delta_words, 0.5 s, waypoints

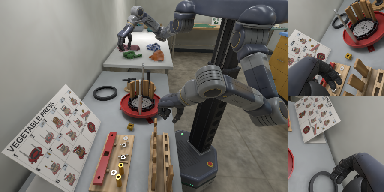R -118 305 1033, 0 100 0, -75 0 -66, 27, tips 15 26 125, 24 68 126, 6 68 125, -10 41 66, -21 39 60. L 107 397 450, 1 100 1, 72 0 -70, 23, tips 15 -28 125, 23 -66 126, 6 -65 125, -10 -40 66, -22 -39 60. Base. Camera 666, 1 55 83, 100 -1 0

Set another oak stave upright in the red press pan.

R right 0 open 1t500500500m500500500r500500500l501500499 L down 80 near 131 ccw 35 open 1t500500500i500499500m500500500r500500500l500500500 B500500500
